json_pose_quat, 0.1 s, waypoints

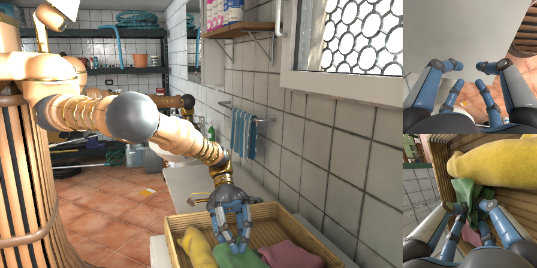R 552 -610 107, -8 -73 -67, 76 40 -52, 7, tips 0 -13 180, 18 -1 181, 6 13 180, -11 -3 180. L 635 200 117, 0 0 -100, -59 -81 0, 48, tips 0 34 179, 34 0 179, 0 -34 179, -34 0 179. Base. Camera 253 -1242 611, 29 92 -25, 95 -30 -1
{"right": {"position": [0.552, -0.610, 0.107], "rotation": [0.134, 0.397, 0.824, -0.381], "gripper": 0.007, "thumb": [0.000, -0.013, 0.180], "index": [0.018, -0.001, 0.181], "middle": [0.006, 0.013, 0.180], "ring": [-0.011, -0.003, 0.180]}, "left": {"position": [0.635, 0.200, 0.117], "rotation": [0.000, -0.950, 0.312, 0.001], "gripper": 0.048, "thumb": [0.000, 0.034, 0.179], "index": [0.034, 0.000, 0.179], "middle": [0.000, -0.034, 0.179], "ring": [-0.034, 0.000, 0.179]}, "base": [0.000, 0.000, 0.000]}

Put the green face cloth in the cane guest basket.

{"right": {"position": [0.553, -0.607, 0.104], "rotation": [0.133, 0.397, 0.825, -0.380], "gripper": 0.000, "thumb": [0.000, 0.003, 0.170], "index": [-0.008, 0.000, 0.165], "middle": [0.000, -0.012, 0.164], "ring": [0.014, 0.000, 0.164]}, "left": {"rotation": [0.000, -0.950, 0.312, 0.002], "gripper": 0.047, "thumb": [0.000, 0.033, 0.179]}, "base": [0.000, 0.000, 0.001]}
